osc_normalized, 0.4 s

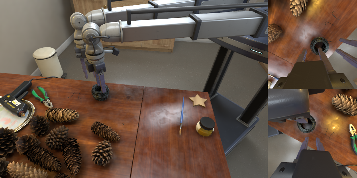R 822 -328 94, 7 18 -98, 94 -35 0, 26. L 819 -230 89, 0 0 -100, -10 -100 0, 42. Camera 1021 290 563, -44 -60 -67, -80 59 0

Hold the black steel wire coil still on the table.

[-0.002, -0.002, -0.057, 0.000, 0.000, 0.000, 0.34, -0.001, 0.004, -0.055, 0.000, 0.000, 0.000, -0.05]
